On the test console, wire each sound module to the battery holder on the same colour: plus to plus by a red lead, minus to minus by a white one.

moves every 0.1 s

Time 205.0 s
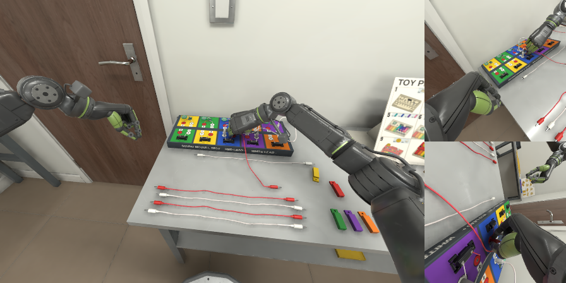C542 R523605373484584552404498474001t514535623i516560625m507543570r490540563l479540556e591575294 L442585345535593485462500407000t514459623i518448625m506456568r490459560l478460555e374555266 E506542

R505471484t503489501i499508500l500499504e515487495
R506461481t500495501i499504501m500500502r500500502e517482494
R505461482t500499500i500501500m500500502r500500501e513482496
R503474489
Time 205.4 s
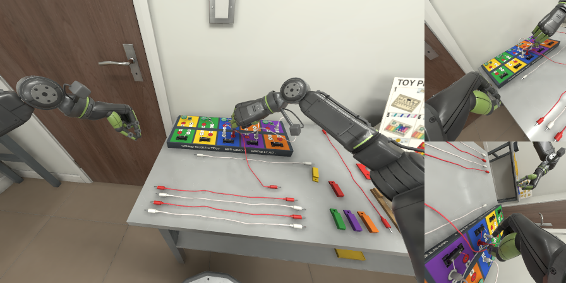C542 R525590366484583553404498474011t515528624i515565625m507543574r490540566l479539559e598568292 L442585345535593486462500407000t514459623i518448625m506456568r490459560l478460555e373555267 E506542

R501490496t500501500
hold
hold
R509495494495510504500t500505500i500496500 L523503493500498498500
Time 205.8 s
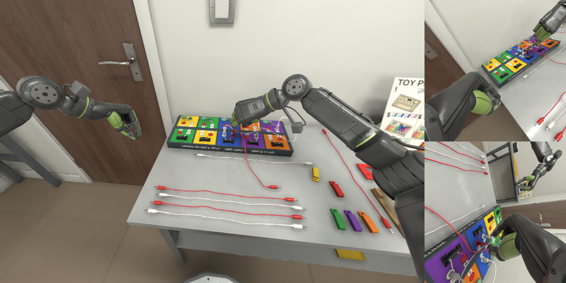C542 R526589366484584552403497475010t515529624i515565625m507543574r490540566l479539559e598567291 L442585345535593486463500407000t514459623i518448625m506456568r490459560l478460555e374555266 E506542

R517491488489520508500 L546506487499496496500t500501499i499499500m500500501r500500502l501500501
R522489486487524510500t499505500i500496500 L557507484498495496500t500508500i498491501m500501504r500500503l501500502
R521490486486524510500t500505500i501496500 L557508484498495496500t500513501i498486501m500500505r500500504l500500502
R520490487486524510500t500505500i501496500 L556509485499495496500t500511501i498488500m500500504l500500502
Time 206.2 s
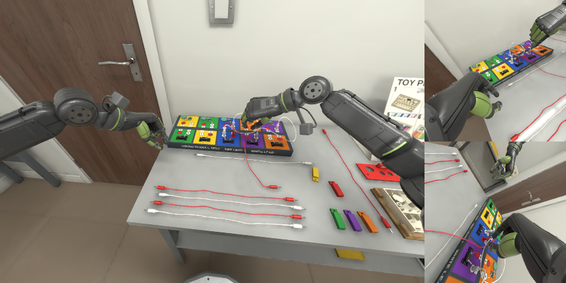C542 R534586360488591539402482512001t515535625i516559625m507543574r490540566l479539559e607567285 L466588338542590486469500405007t514469624i516438626m506456573r490459564l479460557e376556273 E506542

R519490486487524510500t500505500i500496500e521492482 L555508485499495496500r500500502l500500502e517500529
R520490486487524510500t500505500i500496500e521492480 L554507485498495495500t500501500m500500501r500500502e521501533
R520492484487524510500t500505500i500496500e519492481 L554507484498495495500l500500502e524502535
R520495482486524510500t500504500i501496500 L555508485498494496500
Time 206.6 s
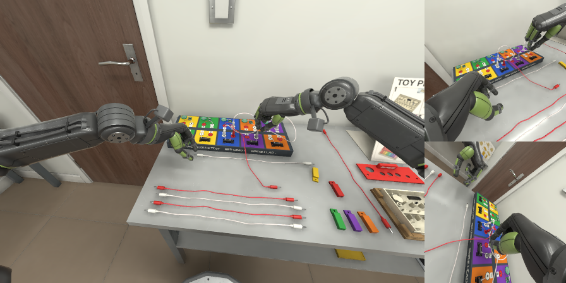C542 R542582353486596525416475549000t515541625i516555625m507543574r490540566l479539559e616563277 L490592332548587488476500403012t514472624i515434626m506456574r490459566l478460559e385556287 E506542

R519499479486524510500i501496500 L555508485499494496500
R517503476487524510500t500504499i500497499m500500499 L555508485499495495500
R516508472487524510500t500506498i500495498m500500497r500501498l500500498 L554508485499495495500
R515513467486524510500r500500497 L554508485498494496500
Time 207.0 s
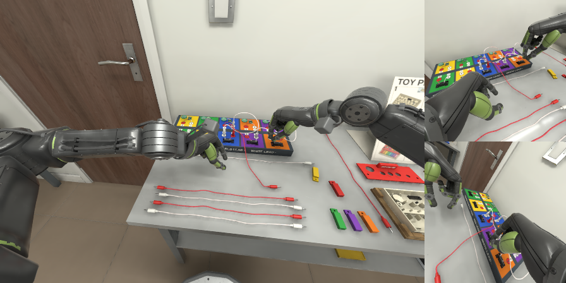C542 R549585342478597512443477579000t515542625i516554625m507544572r490541565l478539558e624562265 L513595325555583490483499401012t514472624i515434626m506456574r490459566l478460559e402561302 E506542

R515517464486524510500m500500497r500500497l501500497 L554508485498494496500t501499500e555511529
R514520462486524510500m500500497r500500497l501501498 L555509485499495496500e558513524
R513521462486524510500r500501498 L554508486499495496500e560515518
R513525462486523509500m500500498l500501499 L552511485499495495500e558516512
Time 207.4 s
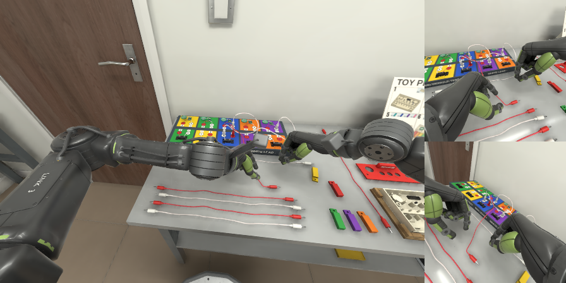C542 R555595326466594502477489597000t515543625i516554625m507544569r490541562l479540556e631563250 L537599319561579492491497400011t515471624i515434626m506456574r490459566l478460559e427567313 E506542

R512528465487522509500r500501499 L548515487499495495500e553518506
R508534475491515506500i501496499 L532526491e535523500
R503535486495507503500 L515532495e516522497
R500523495498503501500 L503522499500499499500e504514497
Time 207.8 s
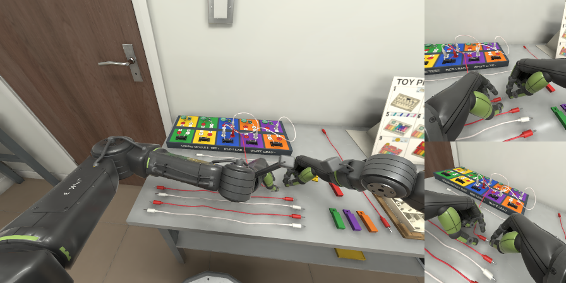C542 R558608317459591498496500600000t515543624i517554626m507544568r490542561l479540555e633563239 L549610316564577494494496400011t515471624i515434626m506456574r490459566l478460559e442575314 E506542

Rt500504498 L499507500
hold
hold
R499499499 L499499499
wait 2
L498499500
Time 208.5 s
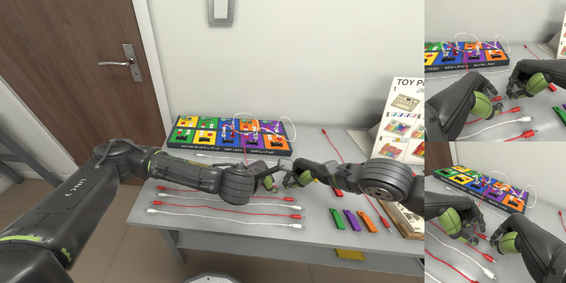C542 R558609317459591499497500600000t515542624i517554626m507544568r490542561l479540555e633564238 L549611316564576494495496400011t515471624i515434626m506456574r490459566l478460559e442577313 E506542

hold
Ri500497499
Rt500504499
hold
R497502501i501497499 L500502502t500499500i500501500
R492507504 L502507506t500497499i500503499m500500498r500500498l501500498
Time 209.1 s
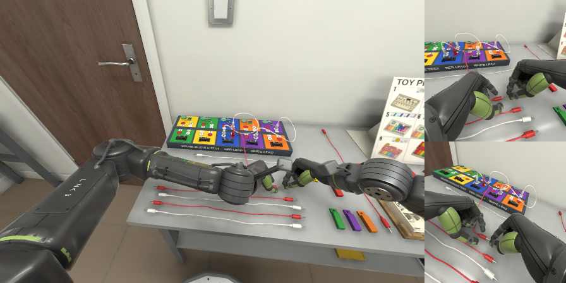C542 R558610317459591499497500600000t515542624i516554626m507544568r490542561l479540555e633564239 L549611316564576494495496400011t515471624i515434626m506456574r490459566l478460559e442577314 E506542

R491510505 L503510507t500499500i500501500m500501500r500501500l501501500
R494509504 L501509504t500498500i500502500m500500498r500500499l500500499
R497507501 L500508501i500501500m500500497r500500498l500500498
R498507499 L499507500t500500501i500499501m500500501r500500501l500500501
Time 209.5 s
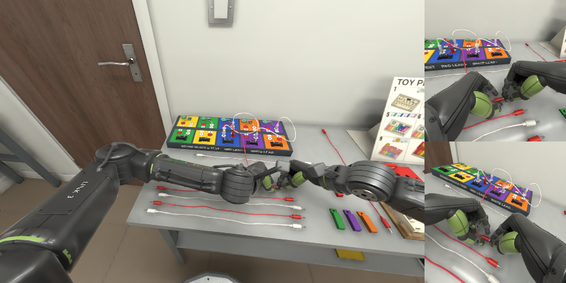C542 R555614319459591499497500600000t515542624i517554626m507544568r490542561l479540555e632567242 L550616318564577494495496400007t515468624i516437625m506456572r490459564l479461558e442579313 E506542

R499505499 L499505499t500498500i500502500m500500501r500500501l500500501
Lt500497499i500503499m500500499r500500499l500500499
Ri500497499 Lt499501500i499499500m500500501r500500501l500500501
hold
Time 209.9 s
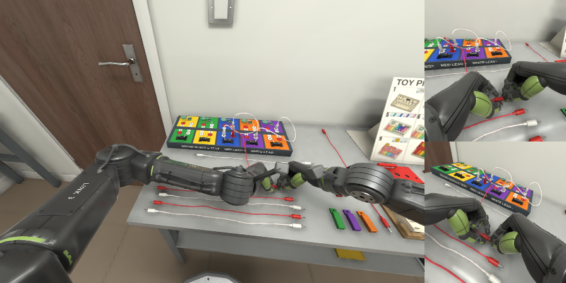C542 R555615319459591499497500600000t515544624i517553625m507544568r490542561l479540555e632567242 L550616319564576494495497400004t515467624i516439625m506456572r490460565l479461558e442580313 E506542

Rt500503499i500496499
hold
Lt500501500
L498502500t500496500i500504500
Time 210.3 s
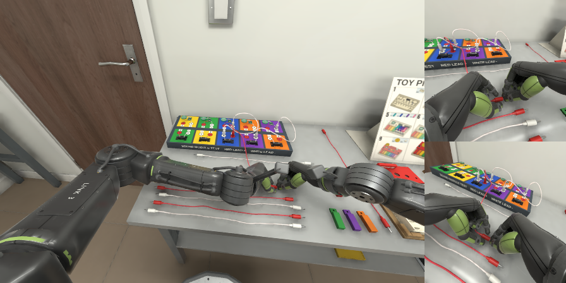C542 R555615319459591499497500600000t515544624i516553626m507544568r490542561l479540555e632567242 L550616319564576494495497400006t515469624i516438625m506457574r490460566l479461560e442580313 E506542

Rt500504499 L497501500
Lt500496500i500504500
L497501499t499501500i500504500
Lt500499500i500501500
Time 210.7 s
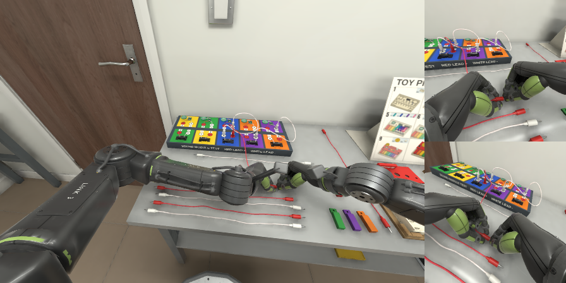C542 R555615319459591499497500600000t515544624i516553626m507544568r490542561l479540555e632567242 L550616319564576494495497400002t515466625i516442626m506457574r490460566l479461560e442580313 E506542

Rt500503499 Lt500493498i501506498m500500499r500500498l500500499
L499501499t501488496i502510496m500500497r500500497l501500497
Lt501487496i502511496
Lt500487496i501511496m500500497r500500497l501499497
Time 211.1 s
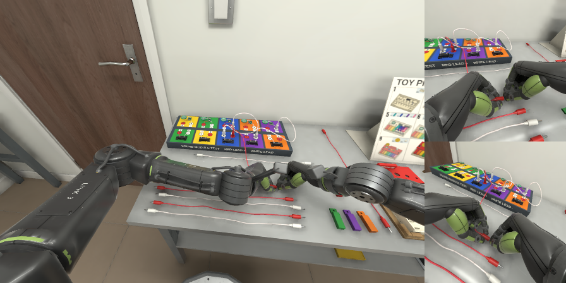C542 R555615319459591499497500600000t515544624i516553626m507544568r490542561l479540555e632567242 L550616319564576494495497400000t516464624i517443625m507456572r490460564l479461557e441580313 E506542

Lt500488496m500500497r500500497
Lm500500497l500500498
R503494499t500506498i501493497 L499500500t501486495i502513495m500500497r500500497l500500498
R512480499 L499499500t501485495i502514495m500500497l500500498
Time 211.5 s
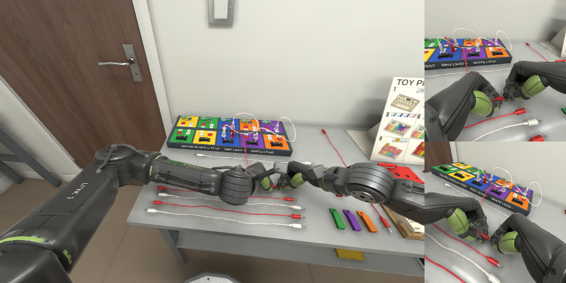C542 R556614319459591499497500600000t515544624i516554626m507544568r490542561l479540555e632567242 L550616319564576494495497400000t515464624i516443625m507456568r491460560l479460555e442580313 E506542

R523467504500498499500t501507498 L499490499m500500497r499500497l500499498e501491503
R533463509500497499500t501508497i502491497m500500499r500500499l500500499 L499476499m500500497r499499498l500499498e502483505
R540462514500496499500t501510496i502489496 L498464500501502501500t501490497i502510496m500500497r500499498l500499498e501476506
R544462517500494499500t501511496i502488496m500501498r500500498l500500499 L496460501503504502500t501495499i501506498m500499498e496473506
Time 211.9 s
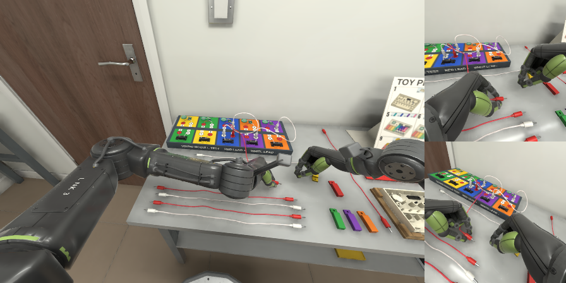C542 R569600322460592497493500600000t515544624i517554626m507544568r490541560l478540554e634561236 L549608319564577494494497400000t515464624i516443625m507456564r490459557l478459552e442574314 E506542

R546463518500494498500t502511496i502487495r500501498l500500499 L490465506507509504500r500498499
R546463519500494498500t502512495i502486494m500501498l500501498 L482473513512515508500t501494498
R534470514500495499500t502510497i502488496m500500497r500501497 L476481518516520511500m500500501
R516485506t501502499i501496499m500500497l500501498 L475486518517522511500
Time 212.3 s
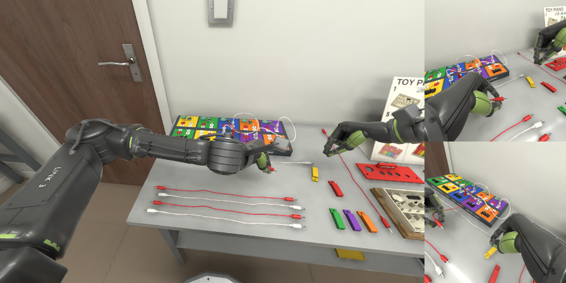C542 R588586330462592494485500599000t515544624i516554626m507545565r490542558l478541553e633559238 L542597324553584495474511404001t515465624i516443625m507455563r490457557l478459551e433562315 E506542

R503496501500499499500m500499500r499500500l501500500e500500501 L475488517517522511500e470473494
Ri500496499m500499503r500499502l501499502e500499500 L475489517517522511500e472471492
R499499499r500499503 L475489517517522512500
Rm500500502 L475489517517522512500
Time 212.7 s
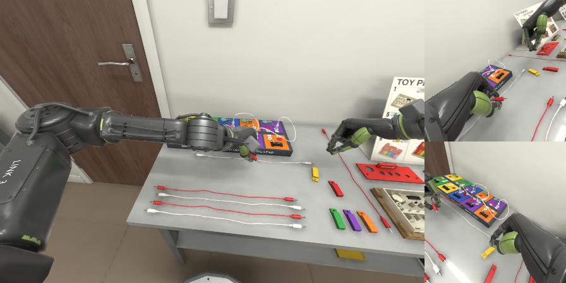C542 R589585330463593494484500599000t515543624i516554626m507544566r490542559l479541553e634559239 L532593332538593503442526423001t515465624i516443625m507455564r490457557l478459551e421550312 E506542

Rm500500501l500500501 L475489517517522511500t502493498r500500501l500500501
Rm500500501r500500501 L475490517517522511500
Rt500503499 L475490516518523512500e485474488
L475490516518523512500r500500499e488475488
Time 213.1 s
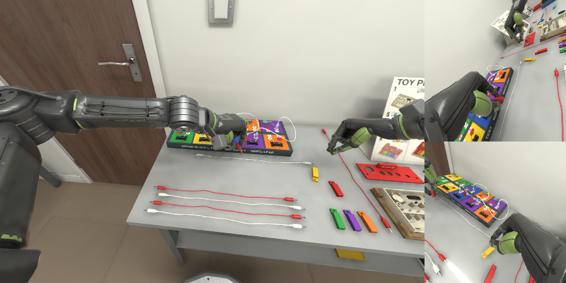C542 R589585330463593494484500599000t515543624i516554626m507544567r490542560l478540554e634559239 L521589340525595517416530455001t515465624i516443625m507455564r490457557l478459552e413540307 E506542

Ri501497499 L475490516518522511500e488482489
L475490517518522511500e489493492
L474491517518522512500
L474491516517522512500
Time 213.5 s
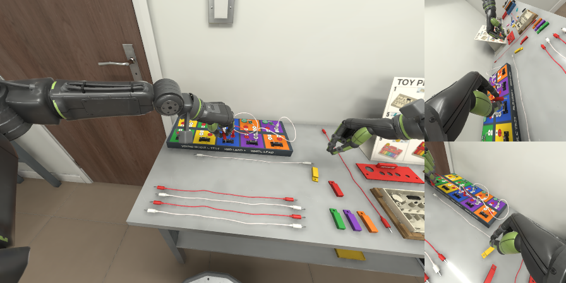C542 R589585330463593494484500599000t515543624i517554626m507544568r490542560l478540554e634559239 L510586349517592535403521491001t515465624i516443625m507455564r490458557l478459552e407536303 E506542

L474492515517523512500
L474492516518523512500
L479493513515518510500
L489496506
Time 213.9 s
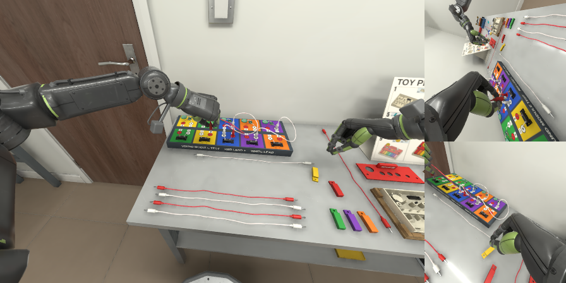C542 R589585330463593494484500599000t515543624i517554626m507544568r490542560l478540554e634559239 L500582356516584551403504524001t515465624i516443625m507455564r490458557l478459552e404541302 E506542

hold
hold
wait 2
R498498500
R497498500
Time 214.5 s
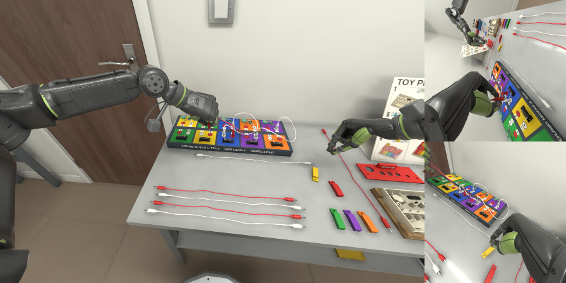C542 R589585330463593494484500599000t515543624i517554626m507544568r490542560l478540554e634559239 L500582357516584552403502526001t515465624i516443625m507455564r490458557l478459552e404542302 E506542

hold
hold
hold
B500496500
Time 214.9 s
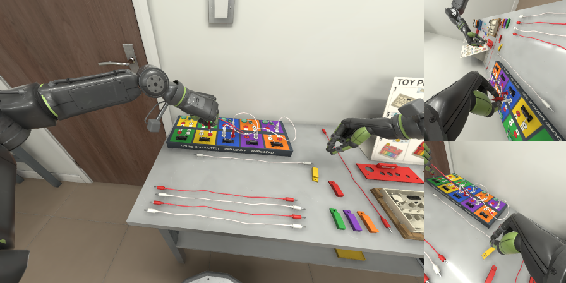C542 R589585330463593494484500599000t515543624i517554626m507544568r490542560l478540554e634559239 L500582357516584552403502526001t515465624i516443625m507455564r490458557l478459552e404542302 E506542

B501486499
B502474497
B502470497
B501477498
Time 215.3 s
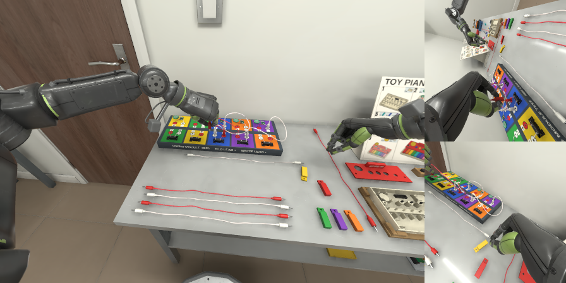C542 R589585330462592494484500599000t515543624i517554626m507544568r490542560l478540554e631559239 L500582356516584552403502526001t515465624i516443625m507455564r490458557l478459552e402542302 E506542

hold
hold
hold
hold
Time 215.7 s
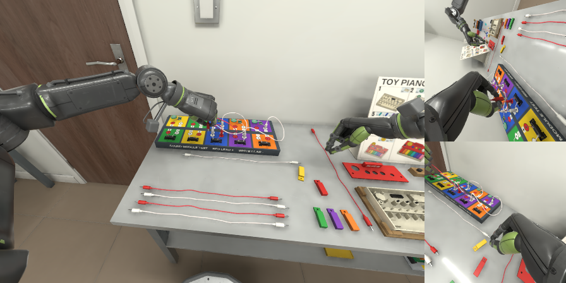C542 R588584330463593494483500599000t515543624i517554626m507544568r490542560l478540554e635559239 L499582357516584552403503526001t515465624i516443625m507455564r490458557l478459552e404542302 E506542

hold
hold
hold
hold
